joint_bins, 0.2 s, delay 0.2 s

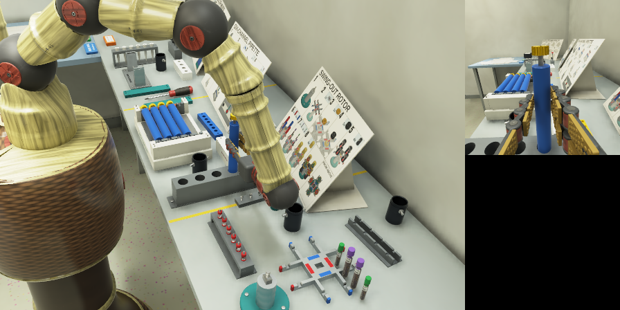R joints 34 50 35 73 55 94 17, 525 -54 180, -1 99 -14, 100 1 0, 27. Torso joints 338. Base. Camera 121 -1006 886, 31 75 -59, 93 -36 3

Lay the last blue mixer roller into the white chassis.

128 119 127 134 128 130 132 36 128 128 128 128
